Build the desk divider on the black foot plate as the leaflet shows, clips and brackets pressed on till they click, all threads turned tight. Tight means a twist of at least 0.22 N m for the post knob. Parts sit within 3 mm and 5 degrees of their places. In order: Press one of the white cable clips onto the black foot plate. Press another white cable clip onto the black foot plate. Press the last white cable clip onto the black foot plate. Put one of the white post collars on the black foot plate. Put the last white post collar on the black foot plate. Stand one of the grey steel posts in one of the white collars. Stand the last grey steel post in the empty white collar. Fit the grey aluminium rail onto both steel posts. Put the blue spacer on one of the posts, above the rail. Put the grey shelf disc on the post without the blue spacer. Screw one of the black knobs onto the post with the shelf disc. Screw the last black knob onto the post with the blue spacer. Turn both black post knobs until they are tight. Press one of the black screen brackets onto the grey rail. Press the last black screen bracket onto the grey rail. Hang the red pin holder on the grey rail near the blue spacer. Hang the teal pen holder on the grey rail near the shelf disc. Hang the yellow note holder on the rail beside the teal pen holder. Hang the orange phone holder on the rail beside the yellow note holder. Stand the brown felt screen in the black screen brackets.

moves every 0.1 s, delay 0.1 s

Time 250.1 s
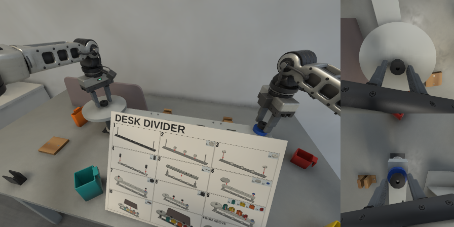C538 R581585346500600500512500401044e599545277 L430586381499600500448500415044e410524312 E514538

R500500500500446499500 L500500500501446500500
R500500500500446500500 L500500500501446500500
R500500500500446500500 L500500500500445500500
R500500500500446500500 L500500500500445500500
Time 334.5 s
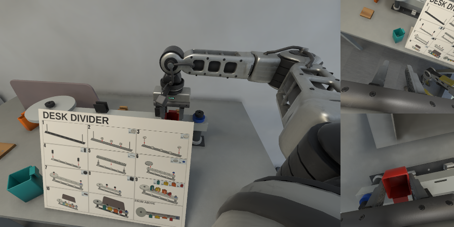C538 R501585350500600500401500511049e572532336 L390547250500582558600500500038e396529152 E460538

R500513504
R500511503
R500509501
R500508500
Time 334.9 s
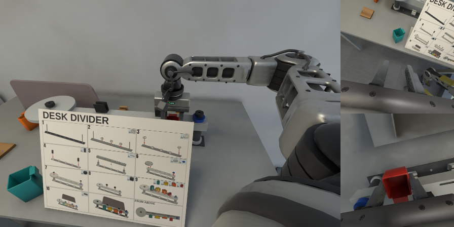C538 R502591351500600500401500511049e572534336 L390547250500582558600500500038e396529152 E460538

R500507500
R500507500
R500504500
hold
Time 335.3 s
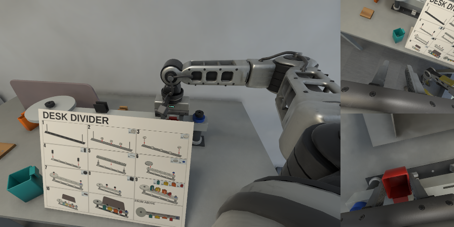C538 R502594351500600500401500511049e572535336 L390547250500582558600500500038e396529152 E460538

hold
R500503500
R500506500
R500507500
